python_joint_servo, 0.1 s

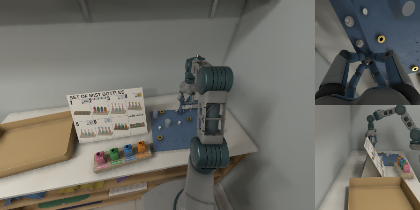R joints 28 -18 26 88 0 66 -119, 623 -155 129, 0 0 -100, -33 95 0, 27, tips 0 -23 157, 23 0 157, 0 23 157, -23 0 157. Torso joints 544. Base. Camera 20 149 720, 71 -13 -70, -18 -98 0
arm.servo_j([0.493, -0.311, 0.457, 1.536, 0.001, 1.148, -2.085])
arm.gripper.move(0.027)
arm.move_thumb(0.000, -0.023, 0.157)
arm.move_index(0.023, 0.000, 0.157)
arm.move_middle(0.000, 0.023, 0.157)
arm.move_ring(-0.023, 0.000, 0.157)
torso.move(0.544)
base.move(0.000, 0.000, 0.000)

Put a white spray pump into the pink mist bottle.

arm.servo_j([0.495, -0.310, 0.456, 1.535, -0.002, 1.151, -2.086])
arm.gripper.move(0.032)
arm.move_thumb(0.000, -0.026, 0.158)
arm.move_index(0.026, 0.000, 0.158)
arm.move_middle(0.000, 0.025, 0.158)
arm.move_ring(-0.025, 0.000, 0.158)
